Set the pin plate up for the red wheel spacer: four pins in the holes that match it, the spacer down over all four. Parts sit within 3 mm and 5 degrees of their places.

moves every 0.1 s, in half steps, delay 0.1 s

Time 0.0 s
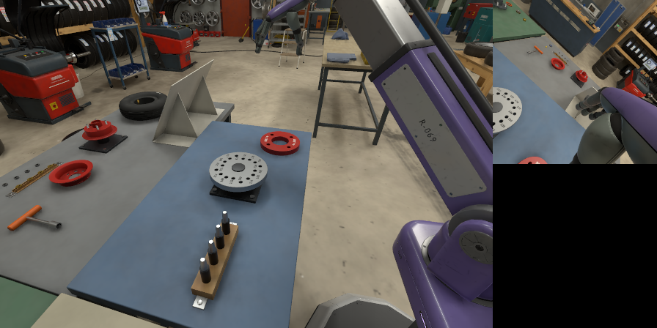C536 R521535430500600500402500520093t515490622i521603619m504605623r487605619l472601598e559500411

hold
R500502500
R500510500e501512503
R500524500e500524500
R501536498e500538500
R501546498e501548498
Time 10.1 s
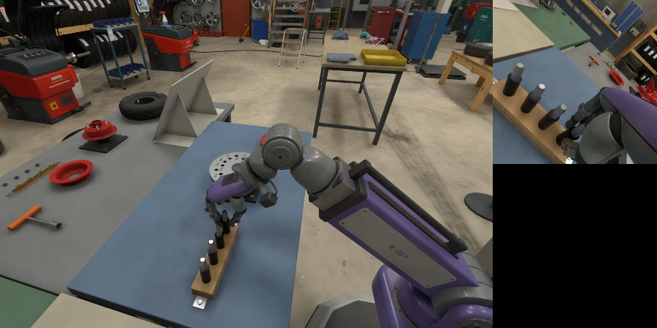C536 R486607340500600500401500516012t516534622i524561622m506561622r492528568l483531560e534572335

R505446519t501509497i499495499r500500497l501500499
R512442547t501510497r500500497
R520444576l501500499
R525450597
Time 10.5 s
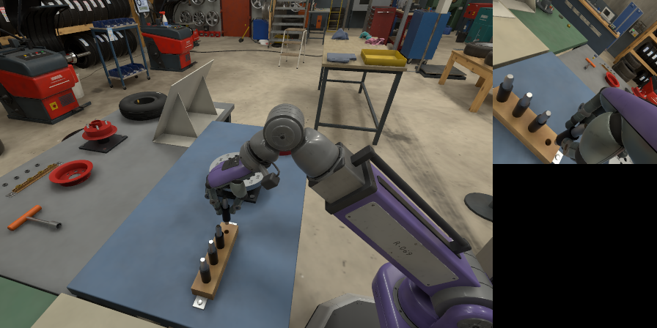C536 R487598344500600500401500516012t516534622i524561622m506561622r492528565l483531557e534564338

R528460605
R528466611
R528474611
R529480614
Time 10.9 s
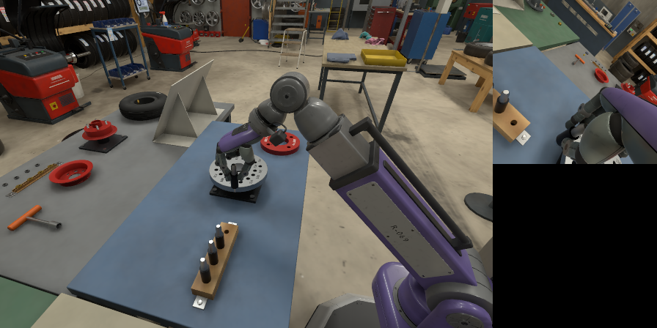C536 R491590360500600500401500516012t516534622i524561622m506561622r492528564l483531556e537556354

R531486615
R529492614
R528502610
R526516600
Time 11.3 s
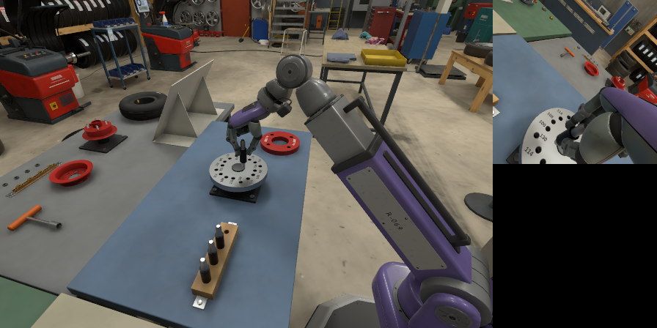C536 R497587385500600500401500516012t516534622i524561622m506561622r492528564l483531556e540553373

R520526576
R511530543
R506522517
hold
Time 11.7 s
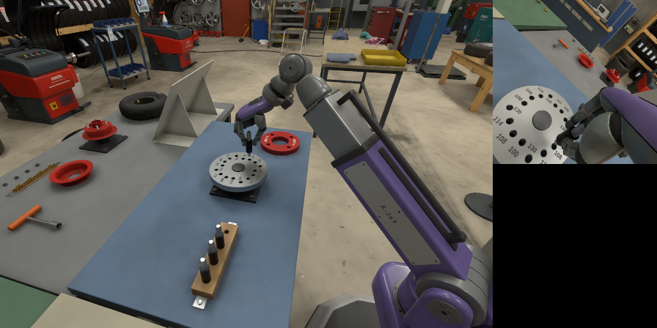C536 R501591400500600500401500516012t516534622i524561622m506561622r492528564l483531556e543556386

hold
hold
hold
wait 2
R499498497
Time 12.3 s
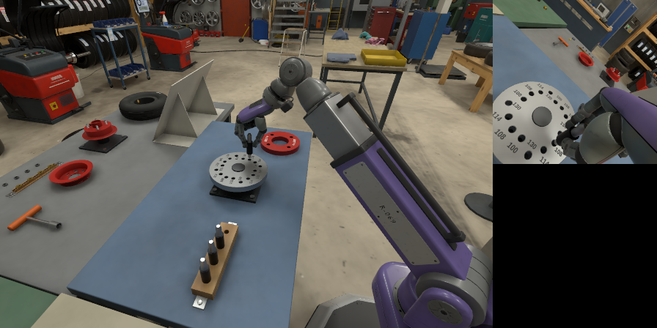C536 R501592401500600500401500516012t516534622i524561622m506561622r492528564l483531556e543557386

hold
hold
R502500501
hold
hold
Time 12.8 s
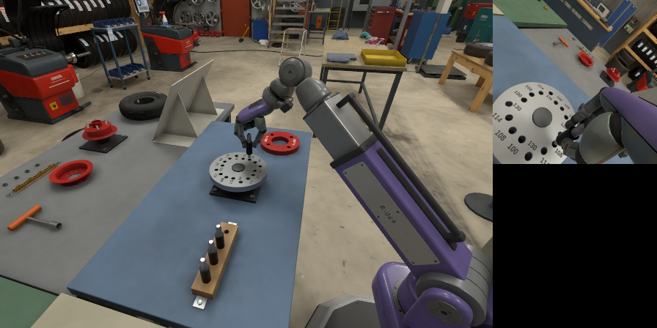C536 R501592401500600500401500516012t516534622i524561622m506561622r492528564l483531556e543557386

R502502501
R502506501
R502508501
R500510500
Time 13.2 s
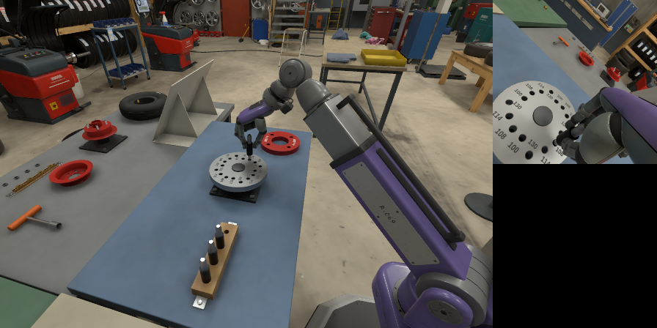C536 R501593401500600500401500516012t516534622i524561622m506561622r492528564l483531556e543558386

R500510500
R500512500
R502512501
R502512501
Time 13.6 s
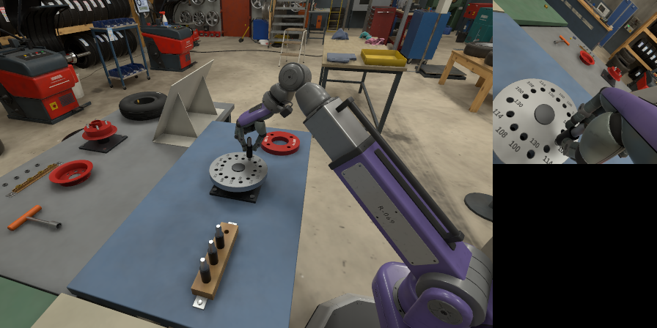C536 R501596401500600500401500516012t516534622i524561622m506561622r492528564l483531556e544560386

R501510498t500509497m499494498
R501510498
hold
hold
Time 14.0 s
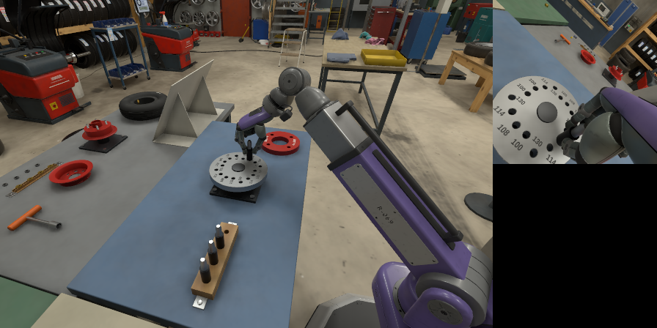C536 R501598401500600500401500516012t516534622i524561622m506561622r492528564l483531556e544562385

hold
R500500500t500507498i500496499m500496498
R500502500t500502500i500499500m500499500
Rt500499500i500501500m500501500r500500501
R502498501r500500499
R502490501i500501500m500501500r500500499
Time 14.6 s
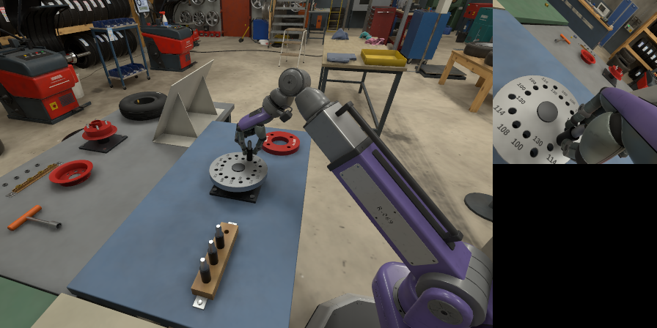C536 R501599401500600500401500516014t515533622i524562623m506562623r492528565l483531557e544563385

R501476498t500499500i500502500m500501500r500500499
R498460489t500497500i500503500m500503500
R493450474t500493500i500508500m500507500r500500503l500500503
R486450443t500490500i500511500m500510500r499501506l499500508
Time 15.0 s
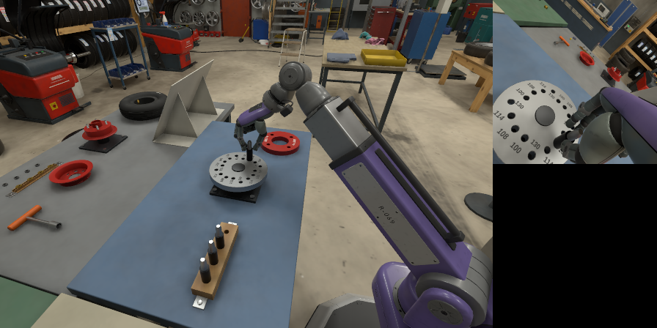C536 R501593400500600500401500516019t515531622i524564623m506564623r493528565l483531557e544559385

R478458412t500490500i500512500m500511500l499500506
R473470391t500493500i500507500m501507500r499502508l499501509
R472482384i500502500
R471488381r500502505l500501506
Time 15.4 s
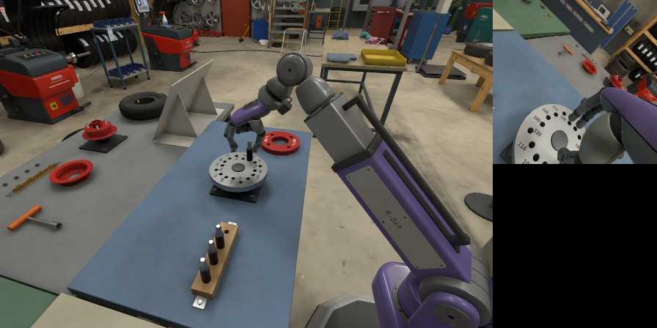C536 R497587386500600501401500516040t515521622i524576623m506575623r492529572l482531564e540553373

R470494379r500501503
R470498379l500501502
R470502379l500501502
R469508381
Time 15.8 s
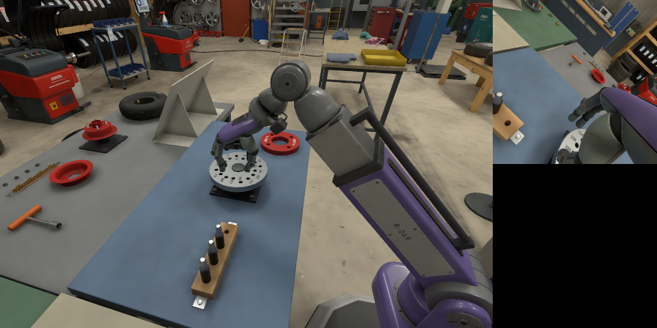C536 R491585360500600501401500516042t515519622i524576623m507576623r492531578l482532570e536552353

R470516383
R473526391
R477532403
R485534434
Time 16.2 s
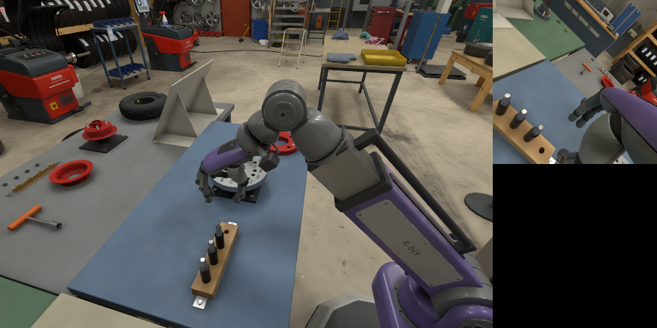C536 R485589337500600501401500516042t515519622i524576623m507576623r492531578l482532570e532555335

R490532464
R498520489
hold
R501498503498500499500
